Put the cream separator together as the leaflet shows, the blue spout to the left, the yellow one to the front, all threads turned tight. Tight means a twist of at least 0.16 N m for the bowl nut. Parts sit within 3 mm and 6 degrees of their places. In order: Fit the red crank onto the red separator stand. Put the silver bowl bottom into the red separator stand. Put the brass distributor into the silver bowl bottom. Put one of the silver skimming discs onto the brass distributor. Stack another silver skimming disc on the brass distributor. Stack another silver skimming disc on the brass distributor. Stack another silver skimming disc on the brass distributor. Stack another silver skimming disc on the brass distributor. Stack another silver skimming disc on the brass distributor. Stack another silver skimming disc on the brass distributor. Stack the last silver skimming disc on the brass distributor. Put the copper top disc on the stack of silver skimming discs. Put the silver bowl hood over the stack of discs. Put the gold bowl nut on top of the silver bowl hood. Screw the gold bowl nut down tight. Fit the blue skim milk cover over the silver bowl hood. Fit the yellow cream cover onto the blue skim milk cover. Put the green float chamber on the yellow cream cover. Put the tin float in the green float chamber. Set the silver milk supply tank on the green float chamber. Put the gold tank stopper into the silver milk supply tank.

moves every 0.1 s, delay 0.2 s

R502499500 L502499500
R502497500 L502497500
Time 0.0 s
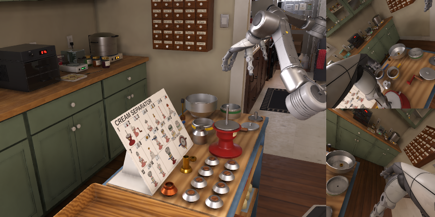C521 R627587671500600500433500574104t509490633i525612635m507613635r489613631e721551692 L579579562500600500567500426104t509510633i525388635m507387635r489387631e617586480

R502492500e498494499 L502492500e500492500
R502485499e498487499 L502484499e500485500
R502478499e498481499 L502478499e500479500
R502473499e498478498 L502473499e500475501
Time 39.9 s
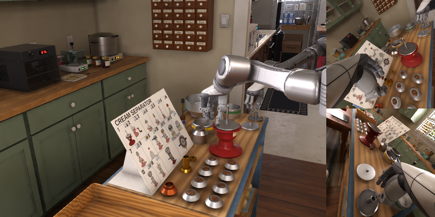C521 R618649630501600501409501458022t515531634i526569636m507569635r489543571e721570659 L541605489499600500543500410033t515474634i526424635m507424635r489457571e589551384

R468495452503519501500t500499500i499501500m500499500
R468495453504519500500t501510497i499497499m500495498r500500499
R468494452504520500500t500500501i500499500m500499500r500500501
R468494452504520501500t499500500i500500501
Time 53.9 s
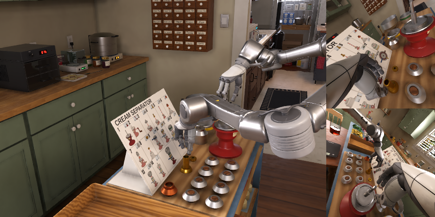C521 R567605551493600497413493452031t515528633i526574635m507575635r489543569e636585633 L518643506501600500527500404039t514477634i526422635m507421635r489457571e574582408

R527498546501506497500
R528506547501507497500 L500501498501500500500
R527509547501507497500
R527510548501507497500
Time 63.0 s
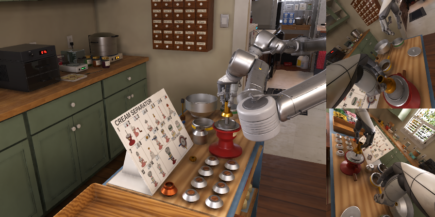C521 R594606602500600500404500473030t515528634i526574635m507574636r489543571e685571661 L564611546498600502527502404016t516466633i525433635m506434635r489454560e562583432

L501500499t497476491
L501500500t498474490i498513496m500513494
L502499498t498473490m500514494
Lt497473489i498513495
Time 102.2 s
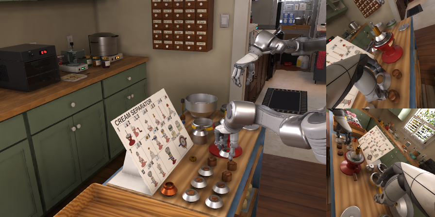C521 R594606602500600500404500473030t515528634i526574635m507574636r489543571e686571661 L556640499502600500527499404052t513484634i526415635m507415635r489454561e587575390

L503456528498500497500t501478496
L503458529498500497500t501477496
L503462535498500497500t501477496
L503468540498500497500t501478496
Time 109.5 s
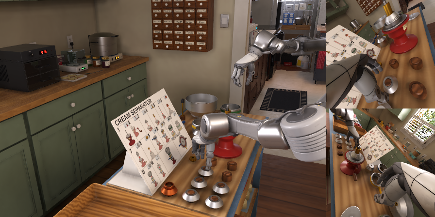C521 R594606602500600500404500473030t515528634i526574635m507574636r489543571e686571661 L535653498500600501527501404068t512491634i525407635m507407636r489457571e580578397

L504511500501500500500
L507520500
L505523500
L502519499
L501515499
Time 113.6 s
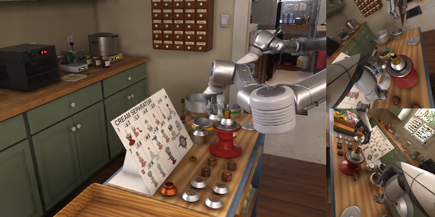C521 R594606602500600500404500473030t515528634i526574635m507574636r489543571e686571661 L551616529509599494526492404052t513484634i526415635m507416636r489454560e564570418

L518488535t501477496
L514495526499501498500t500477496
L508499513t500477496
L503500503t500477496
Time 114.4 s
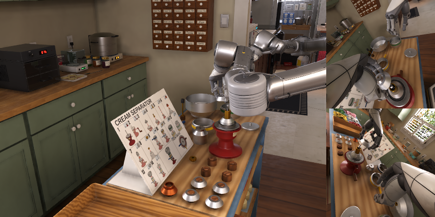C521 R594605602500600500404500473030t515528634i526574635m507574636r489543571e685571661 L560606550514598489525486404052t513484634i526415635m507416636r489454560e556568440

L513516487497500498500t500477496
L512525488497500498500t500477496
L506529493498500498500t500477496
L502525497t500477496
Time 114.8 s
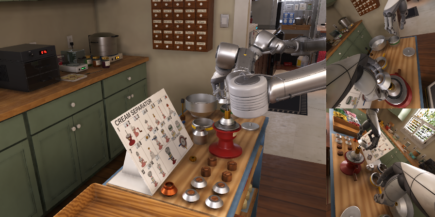C521 R594606602500600500404500473030t515528634i526574635m507574636r489543571e686571661 L563609548516598487525483405052t513484634i526415635m507416636r489454560e556570439

L500518498499500499500t500477496
L500510499t500477496
L501506499t500477496
L502503497t500477496
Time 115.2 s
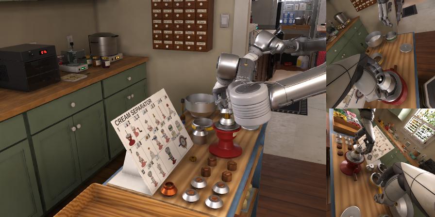C521 R594606602500600500404500473030t515528634i526574635m507574636r489543571e686571661 L564619546518597485524481405052t513484634i526415635m507416636r489454560e558575438

L503502496t500477496
L503501496t500477496
L502502497501500500500t500477496
L501502497502500502500t500477496m500511497
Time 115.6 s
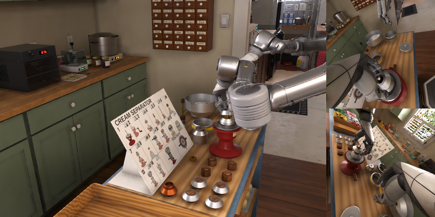C521 R594606602500600500404500473030t515528634i526574635m507574636r489543571e686571661 L565621546518597485524480405052t513484634i526415635m507416636r489454560e558576438

L501502497504500505500t500477496i499512499e500503505
L501502497506500507500t500477496
L501503498507500507500t500477496
L501503498505500505500t500478495
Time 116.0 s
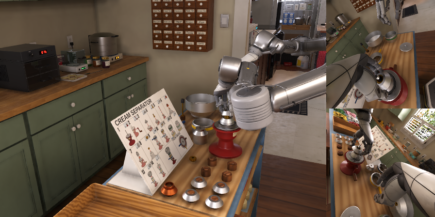C521 R594606602500600500404500473030t515528634i526574635m507574636r489543571e686571661 L565621546514598487525484404052t513484634i526415635m507416635r489454560e559577436

Lt499478496
Lt499478496
Lt499478496
L501502499501500501500t499478496m500510497
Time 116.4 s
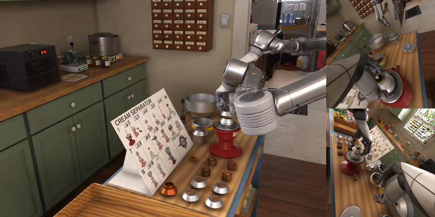C521 R594605602500600500404500473030t515528634i526574635m507574636r489543571e686571661 L565622546507600494526492404052t513483634i526415636m507415635r489454560e560580433

L500509499503500503500t499479496i498511498
L500516499505500506500t499479496
L500517499505500506500t499478496m500510498
L501513499504500504500t500477496
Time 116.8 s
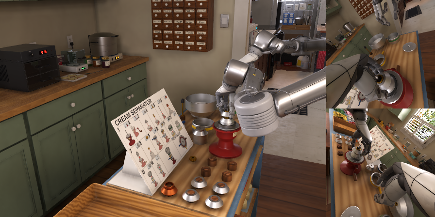C521 R594606602500600500404500473030t515528634i526574635m507574636r489543571e686571661 L565623546505600495526494404052t513484634i526415636m507416635r489454560e561581433

L501507498t499477496
Lt499477496
Lt499477496
Lt499477496
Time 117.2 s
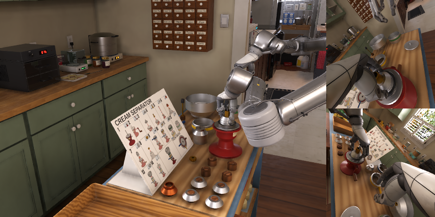C521 R594606602500600500404500473030t515528634i526574635m507574636r489543571e686571661 L565628546499600500526500403052t513484634i525415635m507416635r489454560e564587431

Lt499483497i499509499m500508498
L499501498t500494500i500503500m500503500
Lt500501500i500499500m500499500
L499501499
Li500499500m500499500
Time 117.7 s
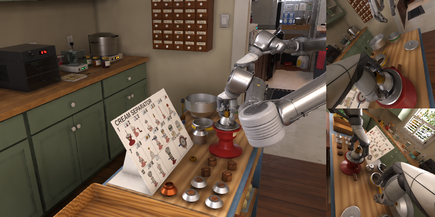C521 R594606602500600500404500473030t515528634i526574635m507574636r489543571e686571661 L565629546499600500526500403053t513484634i525415635m507415635r489454560e564587431

Lt500501500i500499500m500499500
L500498498t500502500i500497500m500497500
L500486498t499506500i500494500m500494500r500501503
L500472498m500494500r500501506
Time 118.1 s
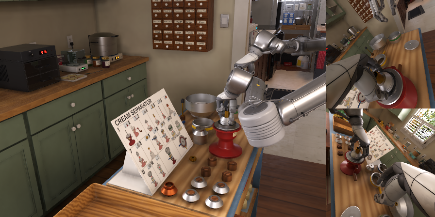C521 R594606602500600500404500473030t515528634i526574635m507574636r489543571e686571661 L564629546499600500526500403056t513486634i526413635m507414635r489454560e564587431

L500459496t499503500r500501507
L499453491r500501506
L494458478r500501505
L491471465r500501504
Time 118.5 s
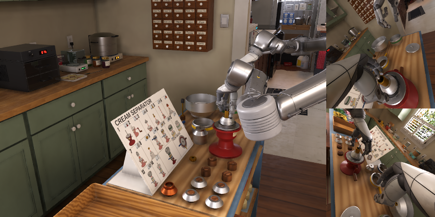C521 R594606602500600500404500473030t515528634i526574635m507574636r489543571e686571661 L564618546499600500526501404067t512492634i526408635m507408635r489455565e562581431

L488494456
L486513452
L486526452
L487531454
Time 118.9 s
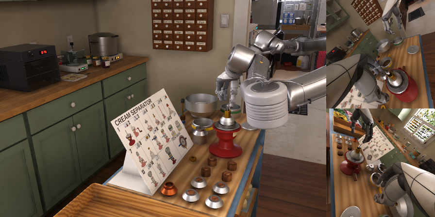C521 R594606602500600500404500473030t515528634i526574635m507574636r489543571e686571661 L561606534499600500526501403068t512491634i526408635m507407635r489456571e564569418

L488535456e520499469
L488535457e519497473
L488535457
L488534457
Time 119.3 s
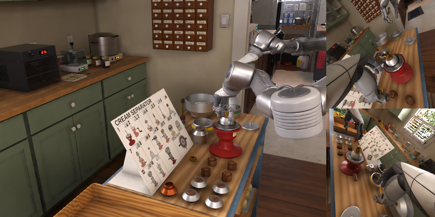C521 R594606602500600500404500473030t515528634i526574635m507574636r489543571e686571661 L556618515499600501526501403068t512491634i526408635m507407635r489456571e575567400

L488534457
L489535457501500500500
L489535457
L488534457
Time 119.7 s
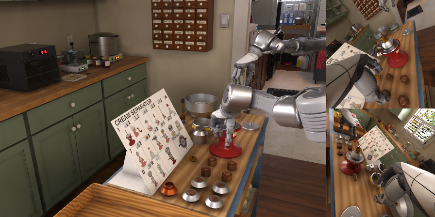C521 R594606602500600500404500473030t515528634i526574635m507574636r489543571e686571661 L552632498499600500526501403068t512491634i526408635m507407635r489456571e585563389

L488533458
L490531462
L491525469
L494518477
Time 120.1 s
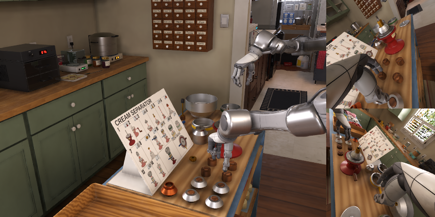C521 R594606602500600500404500473030t515528634i526574635m507574636r489543571e686571661 L547646481499600502526502403068t512491634i526408635m507407635r489456571e591560383

L497510487
L499504494
hold
hold
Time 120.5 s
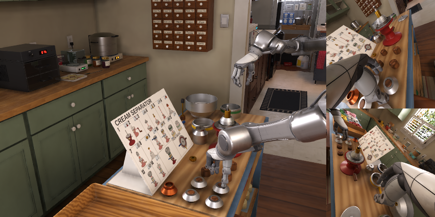C521 R594606602500600500404500473030t515528634i526574635m507574636r489543571e686571661 L545653471499600502526502403068t512491634i526408635m507407635r489456571e593559382

hold
L503510499500499499500
L506520500
L505523499
L502519498
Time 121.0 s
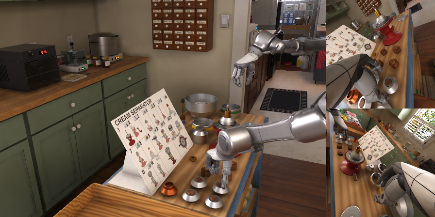C521 R594606602500600500404500473030t515528634i526574635m507574636r489543571e686571661 L545654471500600501527501404068t512491634i526408635m507407635r489456571e593560382

L500514499
L500510498
L500506498
hold
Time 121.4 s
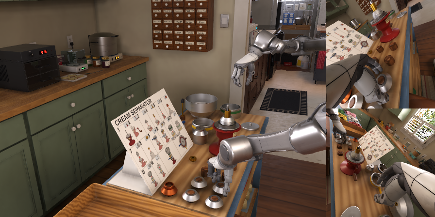C521 R594606602500600500404500473030t515528634i526574635m507574636r489543571e686571661 L547662471500600501527501404068t512491634i526408635m507407635r489456571e593566383

hold
hold
L500502499501501500500t501497500i500504500m499504500
Lt501493500i500505500m499505500
Lt502490500i500505500m500505500
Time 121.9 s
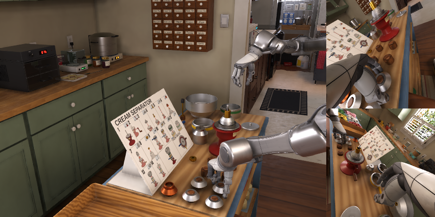C521 R594606602500600500404500473030t515528634i526574635m507574636r489543571e686571661 L547663471500600501527501404068t512491634i526408635m507407635r489456571e593567383

Lt501496500i500505500m500505500
Lt501496500i500505500m500505500
Lt500499500i500501500m500501500
Lt500491499i500504500m500504499r500500499
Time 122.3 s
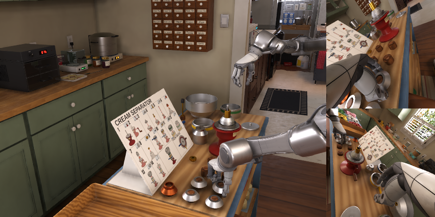C521 R594606602500600500404500473030t515528634i526574635m507574636r489543571e686571661 L547664472500600502526502404054t513484634i526413635m507413635r489456571e592567383

Lt501482497i499508499m500508498r500500497
Lt502478496i499511499m500511498
Lt499504501i500499500m500499501r500501501
Lt499508501
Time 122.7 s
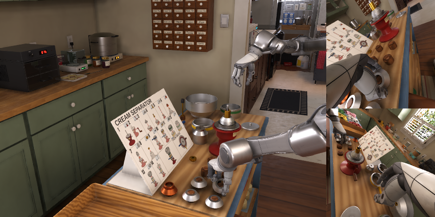C521 R594606602500600500404500473030t515528634i526574635m507574636r489543571e686571661 L547664472500600502526502404042t514477633i525419635m507418635r489456570e592567383

Lt498509501i501494501m500493502
Lt499505500m500498500
Lt500501500i500499500
Lt500498500
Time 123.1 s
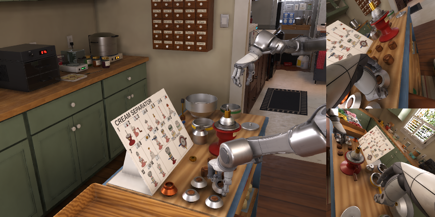C521 R594606602500600500404500473030t515528634i526574635m507574636r489543571e686571661 L547664472500600502526502404047t513481634i525418635m507418636r489457571e592567383

Lt500500499i500499500m500498500
L499501497t499504500i500495500m500494500
Lt499508500i500492500m500491500
Lt499508500i500492500m500492500
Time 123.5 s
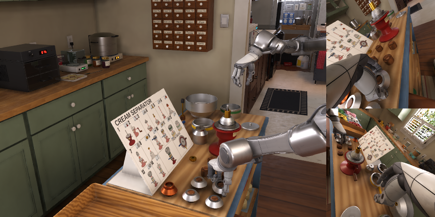C521 R594606602500600500404500473030t515528634i526574635m507574636r489543571e686571661 L547664472500600502526502404049t513482634i525417635m507417635r489457571e592567383

L500501498500500500500
hold
hold
hold
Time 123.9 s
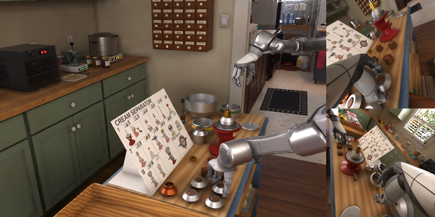C521 R594606602500600500404500473030t515528634i526574635m507574636r489543571e686571661 L546664471500600502526502404066t512490634i526408636m507408635r489457571e592567383

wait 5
L500500498
hold
hold
hold
Lt501495500i500503500m500503500
L500501499499500501500t501493500i500506500m500505500
Li500505500m500505500
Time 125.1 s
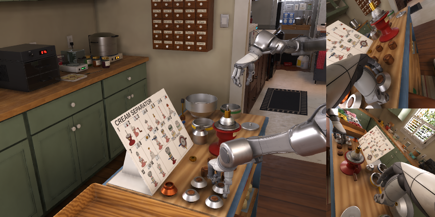C521 R594606602500600500404500473030t515528634i526574635m507574636r489543571e686571661 L547663471500600502527502404067t512491634i526408636m507408635r489457571e593567383

L501501498500500500500t501495500i500505500m500505500
L500501498t501496500i500501500m500505500
Lt500497500i500502500m500501500
Lt501489499i499505499m500504499r500499498
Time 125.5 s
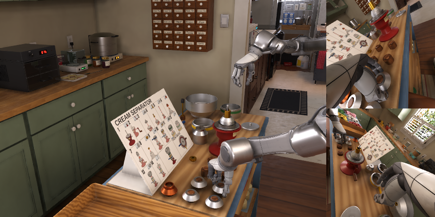C521 R594606602500600500404500473030t515528634i526574635m507574636r489543571e686571661 L547663471499600501527501404056t513485634i526413636m507413635r489457571e593567383

Lt501480497i499509499m500508498r500500497
Lt501478497i499510499m500510498r500500497
Lt501478497i499512499m500511498r500500497
Lt501478496i499513498r500500497
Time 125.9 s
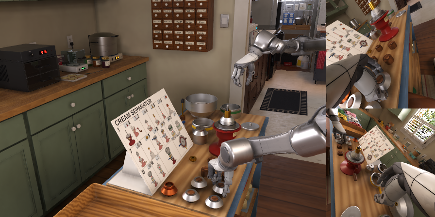C521 R594606602500600500404500473030t515528634i526574635m507574636r489543571e686571661 L547663471499600501527501404053t513483634i526414635m507414635r489456569e593567383

Lt501479496r500500497
Lt501478496r500499497
Lt501478496i499512499r500499497
Lt501478496r500499497
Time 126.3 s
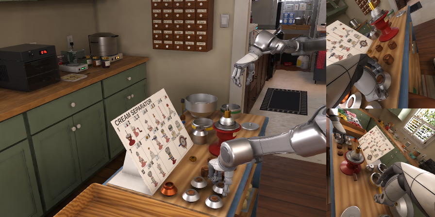C521 R594606602500600500404500473030t515528634i526574635m507574636r489543571e686571661 L547663471499600501527501404052t513483634i526414635m507415635r489457565e593567383

L499502499t501478496
Lt501478496r500499498
Lt501478496
Lt501478496r500498499
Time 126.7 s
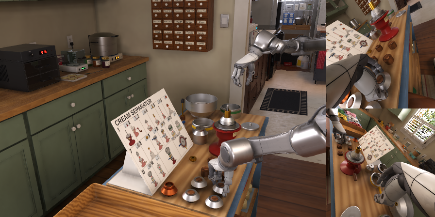C521 R594606602500600500404500473030t515528634i526574635m507574636r489543571e686571661 L547663471499600501527501404052t513483634i526414636m507415635r489455562e593567383

Lt501478496
L500496498t501478496
L500487497501500499500t501478496
L500477501t501478496
L501470506500500499500t501478496
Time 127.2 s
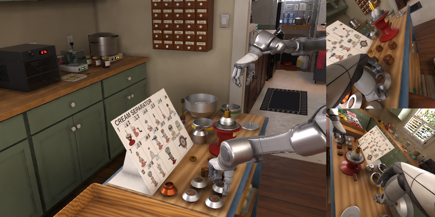C521 R594606602500600500404500473030t515528634i526574635m507574636r489543571e686571661 L547662471499600501527501404052t513483634i526414636m507415635r489453560e593567383

L503467518499501499500t501478496
L506467531498500498500t501478496
L508467541498500497500t501478496
L508467544498500497500t501478496
